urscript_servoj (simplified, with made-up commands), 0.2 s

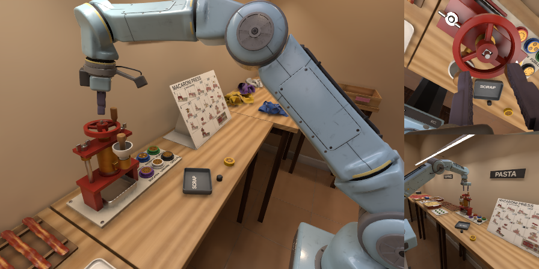R joints 8 45 25 54 -40 92 -63, 710 50 307, 9 10 -99, 73 -69 -1, 36. Torso joints 585. Base. Camera 266 385 528, 38 -79 -48, -88 -46 7
servoj([0.1383, 0.7879, 0.4326, 0.9504, -0.7011, 1.6119, -1.0968])
rq_move(128)
set_torso([0.585])
set_base([0.000, 0.000, 0.0000])

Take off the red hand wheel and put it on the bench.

servoj([0.1444, 0.7961, 0.4371, 0.9810, -0.6882, 1.5659, -1.0834])
